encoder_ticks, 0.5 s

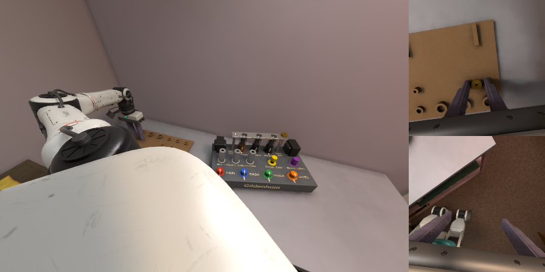R joints 109 63 -76 123 -65 110 -114, 330 -260 1093, 0 0 -100, 0 -100 0, 128. L joints 98 118 -112 58 -85 75 -17, 58 784 826, 0 0 -100, -67 74 0, 38. Torso joints 359. Base. Head 62 40. Camera 110 75 1338, 36 68 -64, 88 -47 0
3289,2760,1181,3446,1312,3301,750,128,3162,3386,775,2712,1081,2906,1856,38,359,0,0,2048,2753,2503

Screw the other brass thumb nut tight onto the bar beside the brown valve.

3289,2760,1181,3446,1312,3301,750,128,3162,3386,774,2712,1081,2905,1856,0,359,0,0,2048,2753,2503
